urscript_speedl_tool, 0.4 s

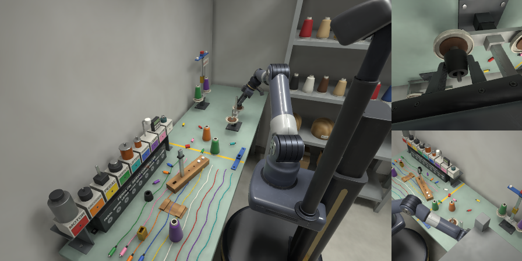R 289 680 1323, -49 87 6, -14 -1 -99, 39. Base. Camera 830, -1 57 82, 100 2 0

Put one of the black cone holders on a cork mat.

speedl(in_tool([0.011, 0.001, 0.021, 0.00, 0.00, 0.00]), a=5)
rq_move(188)
set_base([0.000, 0.000, 0.000])
